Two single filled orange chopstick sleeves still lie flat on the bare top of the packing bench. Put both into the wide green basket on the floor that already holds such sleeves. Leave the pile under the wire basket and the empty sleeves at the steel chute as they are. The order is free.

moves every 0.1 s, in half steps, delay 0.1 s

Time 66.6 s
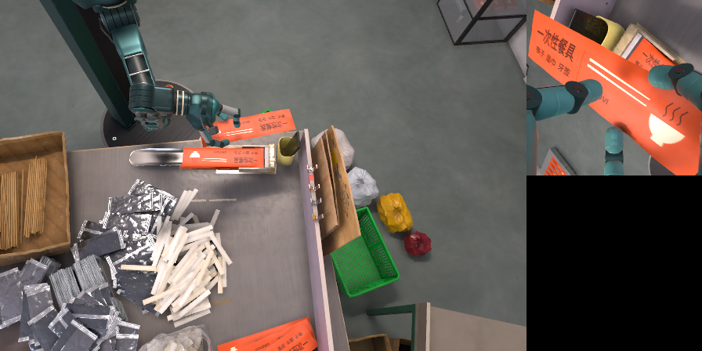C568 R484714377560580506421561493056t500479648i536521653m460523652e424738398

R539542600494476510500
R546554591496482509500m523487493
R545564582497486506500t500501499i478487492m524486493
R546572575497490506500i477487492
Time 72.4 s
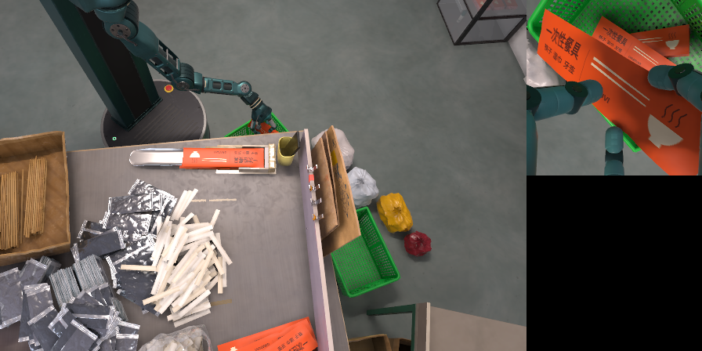C568 R518875465526595481423532555055t500480647i536521652m460523653e429800479

R500550500e503542501
R500544500e500544500
R500540500e497544499
R500542500e498544501
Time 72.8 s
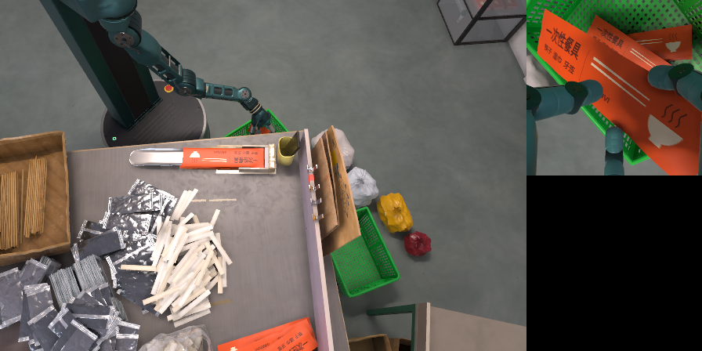C568 R518886465526595481423532555055t500480647i536521652m460523653e429809479

R500544500e500544500
R500542500e500544500
R500542500e500542500
R500542500e500542500
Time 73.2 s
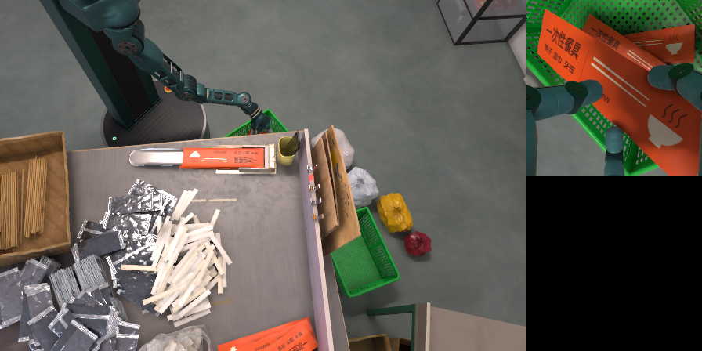C568 R518895465526595481423532555055t500480647i536521652m460523653e429818479

R500542500e500544500
R502536499e497546499
R500528500e493546500
R500514500e493528500
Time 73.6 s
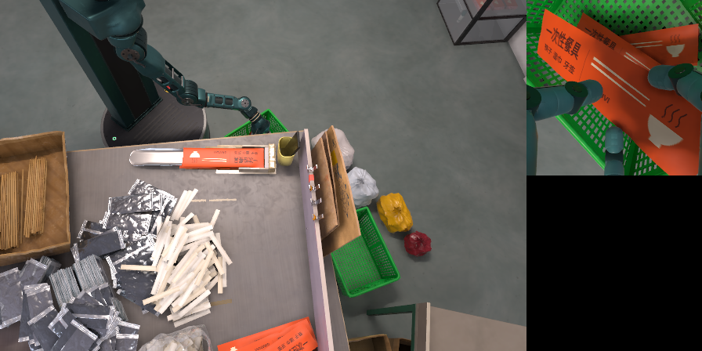C568 R518903465526595481423532555055t500480647i536521652m460523653e429827479

hold
hold
hold
hold
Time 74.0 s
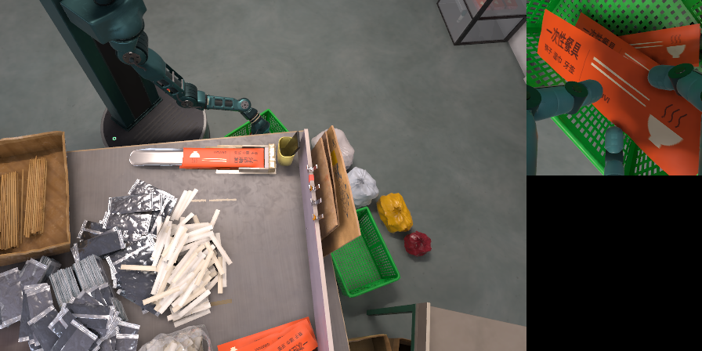C568 R518905465526595481423532555055t500480647i536521652m460523653e428830479

R500502500
R500510500e500508500
R500522500e500522500
R499534498e498536501
R500544500e500542500
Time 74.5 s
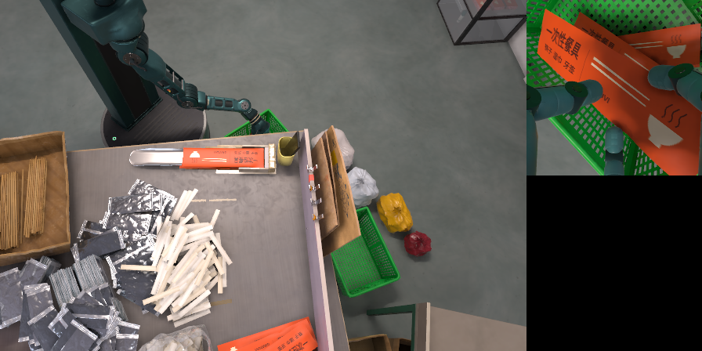C568 R518907465526595481423532555055t500480647i536521652m460523653e429832479

R500556500e505542501
R500554500e505542501
R500548500e500542500
R500542500e498544501
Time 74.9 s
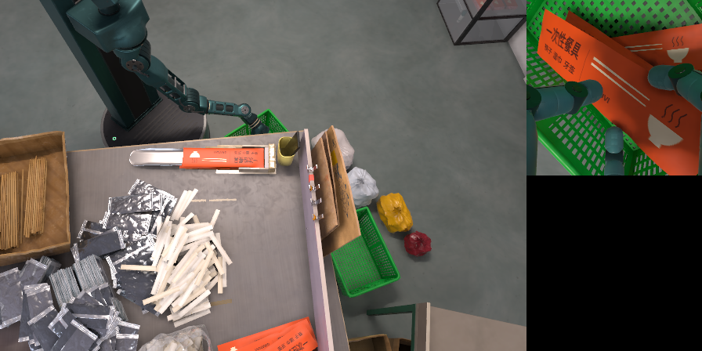C568 R518918465526595481423532555055t500480647i536521652m460523653e429841479

R500542500e500544500
R500544500e500544500
R500544500e500544500
R500544500e500544500
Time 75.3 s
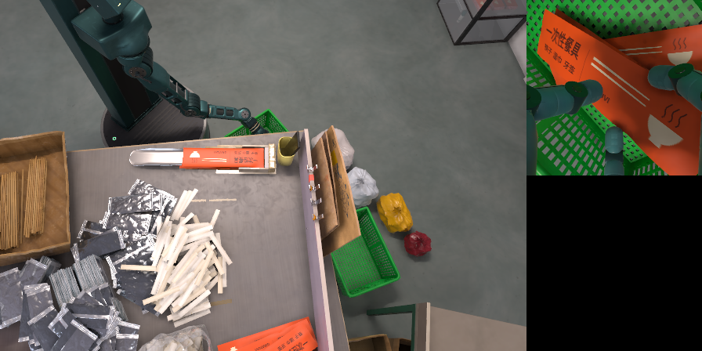C568 R518927465526595481423532555055t500480647i536521652m460523653e429850479

R500542500e500544500
R500544500e500544500
R500544500e500544500
R500542500e500544500
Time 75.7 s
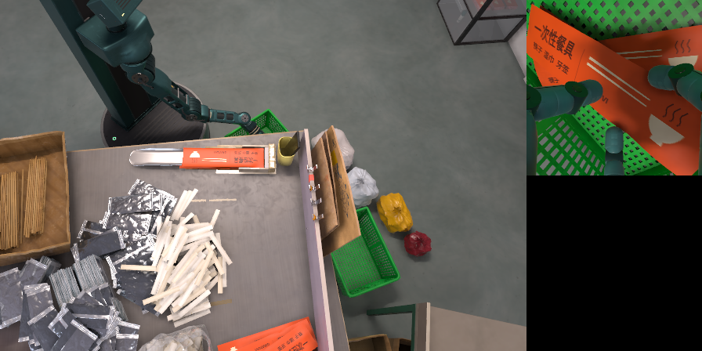C568 R518936465526595481423532555055t500480647i536521652m460523653e429859479

R500542500i479488493e500544500
R500540500e498544501
R500534500e495546499
R500522500e493536500
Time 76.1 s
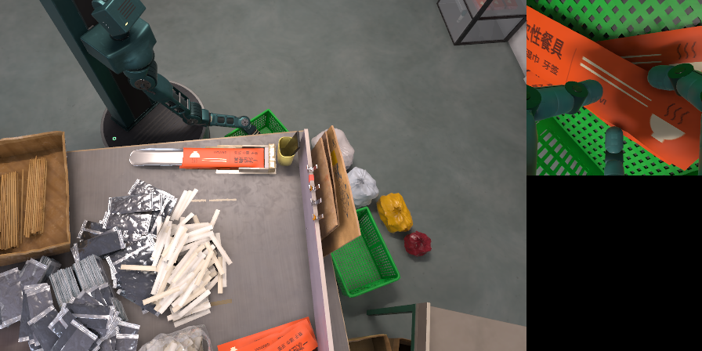C568 R518944465526595481423532555055t500480647i536521652m460523653e429868479

hold
hold
hold
hold
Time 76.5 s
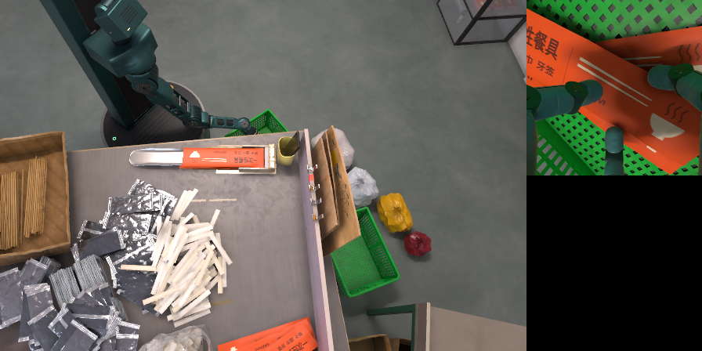C568 R518947465526595481423532555055t500480647i536521652m460523653e428872479

hold
R500504500
R500508500
R500510500
R500512500
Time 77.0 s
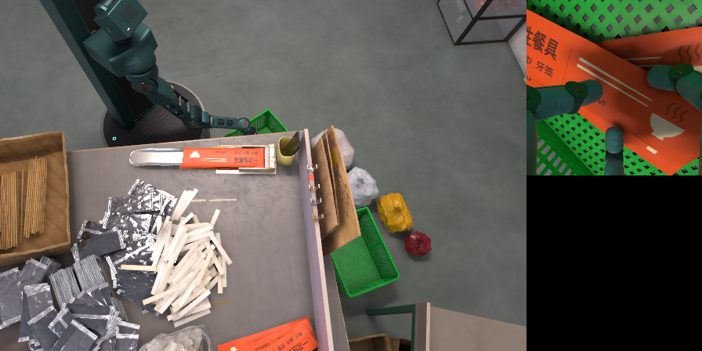C568 R518948465526595481423532555055t500480647i536521652m460523653e429872479

R500512500
R500512500
R498500501
R497498499
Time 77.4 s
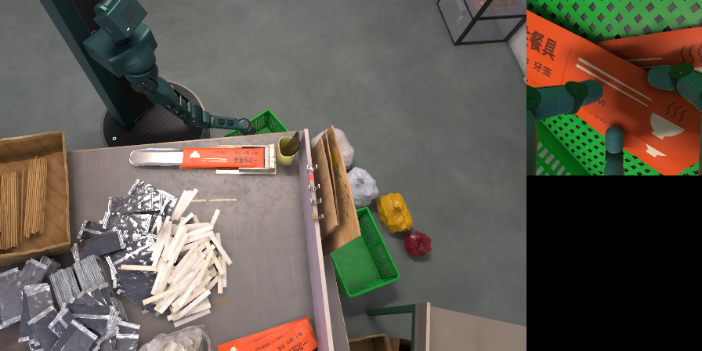C568 R518949465527595481423533555055t500480647i536521652m460523652e430871479

hold
hold
hold
hold
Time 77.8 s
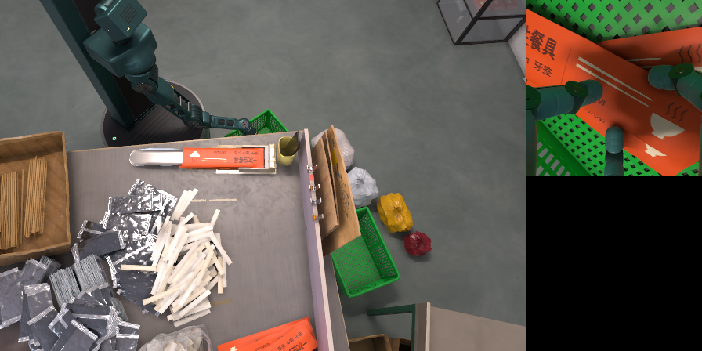C568 R518949465526595481423532555055t500480647i536521652m461523652e430872479

Rt500496501i481489494m520489494
R502500499t500480506i496498500m506497500
Rt500461506i515509501m487507501
R503498498t500459503i523514500m480512500
Rt500471499i524514499m477513499
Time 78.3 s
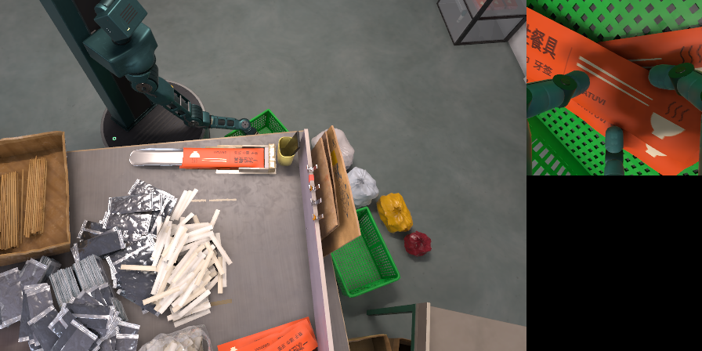C568 R518949465526595481423532555070t500459653i538522653m460523653e430872479

R502498499i513507499m488507499
R502498499m496502499
R503498498t500499500
R503498498
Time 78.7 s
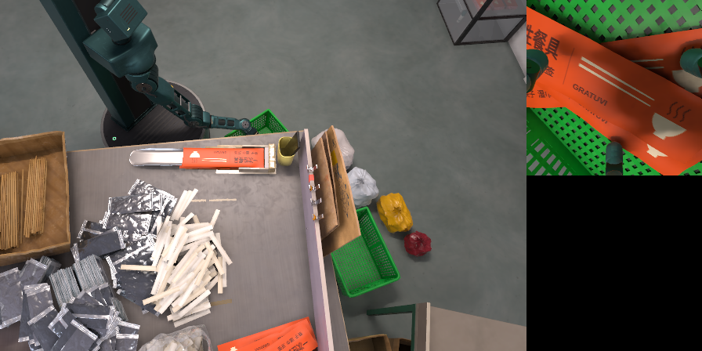C568 R518949465526595481423532555122t500431652i560535653m440535653e430872479

R502496499
R502488499
R500478500
R500464500499498498500
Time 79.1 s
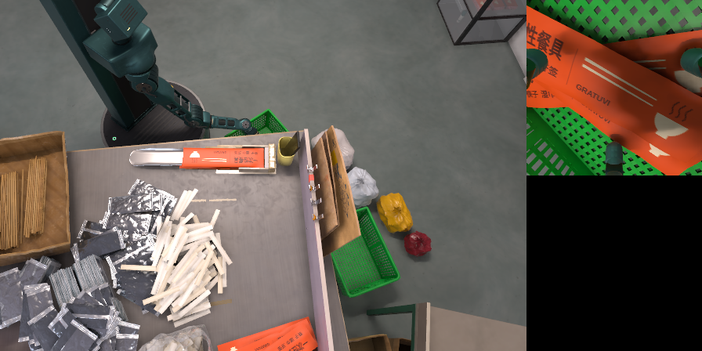C568 R519948464526595481423532555122t500431652i560535653m440535652e430872479

R498454501
R498444501499496498500
R499436503498494497500
R500426500497490495500
